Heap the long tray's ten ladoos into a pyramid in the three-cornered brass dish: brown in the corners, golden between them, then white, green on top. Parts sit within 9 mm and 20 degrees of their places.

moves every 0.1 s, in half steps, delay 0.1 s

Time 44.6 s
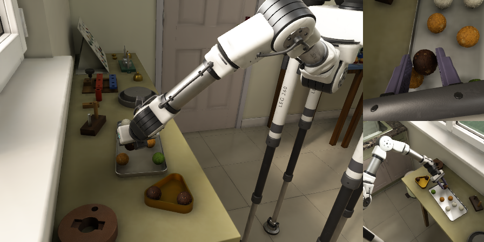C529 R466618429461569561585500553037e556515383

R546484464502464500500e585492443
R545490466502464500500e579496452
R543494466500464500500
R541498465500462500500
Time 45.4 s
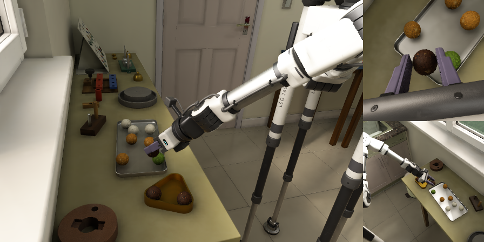C529 R484616415435569532545500589037e588519364

R550512461502464500500e599594444
R553514459500464502500e596600456
R553516459500466500500e585588472
R541516467500476500500e562558486
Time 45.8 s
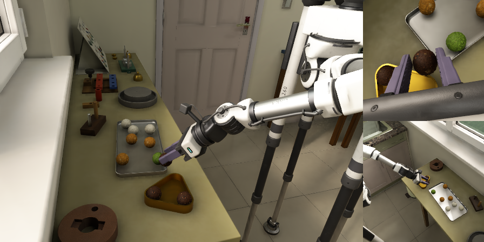C529 R495618406428568515520500598037e607538355

R529514477500486500500e538532495
R514510489e516514499
Re506504499
hold
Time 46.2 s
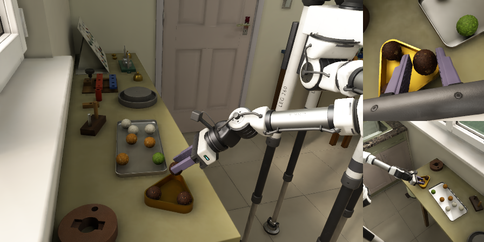C529 R500620402427568508511500599037e613542354

R500500500
hold
R500510500
R498522500
R496532499
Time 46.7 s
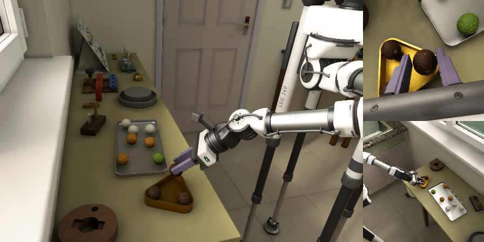C529 R500622402427568508511500599037e613543354

R498536500
R500532500e507550495
R500522502500500500507e507542497
R500510500e506526499
